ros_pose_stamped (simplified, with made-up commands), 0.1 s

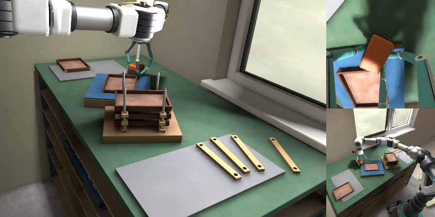R 623 -496 862, -4 6 -100, -59 -81 -2, 39, tips 0 -44 198, 13 12 196, -10 13 196. Base. Camera -606 -573 1290, 90 -4 -44, -1 -100 8
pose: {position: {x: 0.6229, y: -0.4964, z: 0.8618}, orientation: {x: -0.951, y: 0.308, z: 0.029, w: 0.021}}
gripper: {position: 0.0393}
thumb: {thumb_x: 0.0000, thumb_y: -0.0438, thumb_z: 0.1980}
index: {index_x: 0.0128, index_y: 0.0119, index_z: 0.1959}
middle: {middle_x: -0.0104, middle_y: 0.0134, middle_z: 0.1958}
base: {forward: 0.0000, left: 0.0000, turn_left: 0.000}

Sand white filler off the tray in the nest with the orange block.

pose: {position: {x: 0.6128, y: -0.4838, z: 0.8606}, orientation: {x: -0.951, y: 0.308, z: 0.028, w: 0.021}}
gripper: {position: 0.0239}
thumb: {thumb_x: 0.0000, thumb_y: -0.0055, thumb_z: 0.1887}
index: {index_x: 0.0133, index_y: -0.0100, index_z: 0.1918}
middle: {middle_x: -0.0155, middle_y: -0.0096, middle_z: 0.1931}
base: {forward: 0.0001, left: -0.0001, turn_left: 0.001}
